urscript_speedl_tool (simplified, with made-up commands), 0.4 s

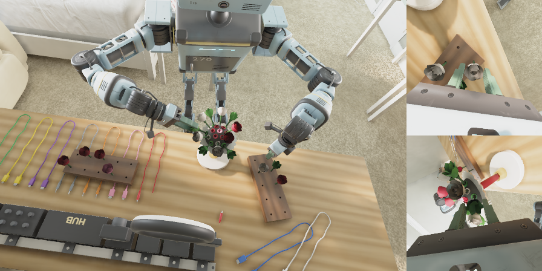R 6 666 433, 88 46 -13, -41 87 27, 37. L 351 785 396, -5 100 6, 77 1 64, 42. Base. Camera 880, 6 86 51, 100 -7 0

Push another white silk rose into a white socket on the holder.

right: speedl(in_tool([-0.001, 0.000, -0.005, 0.00, 0.00, 0.00]), a=5)
right: rq_move(131)
left: speedl(in_tool([0.000, 0.000, -0.003, 0.00, 0.00, 0.00]), a=5)
left: rq_move(182)
set_base([0.000, 0.000, 0.000])
